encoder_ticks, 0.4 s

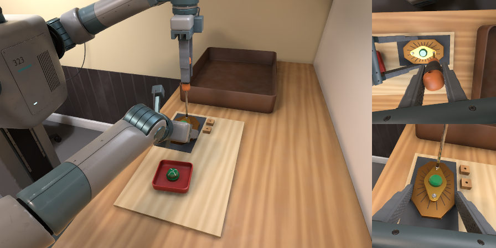R joints 78 51 -80 115 -81 44 -21, 583 -68 829, 16 76 -63, 98 -20 0, 88. L joints 111 13 -88 84 -71 99 -112, 600 -3 989, 0 0 -100, 9 100 1, 32. Torso joints 522. Base. Camera 674 -622 1256, -10 81 -58, 99 11 -2
2930,2624,1134,3359,1126,2552,1808,88,3309,2196,1047,3002,1242,3170,770,32,522,0,0,2048

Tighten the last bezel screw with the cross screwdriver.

2930,2624,1134,3358,1127,2553,1806,77,3301,2195,1053,3002,1235,3174,678,0,522,0,0,2048
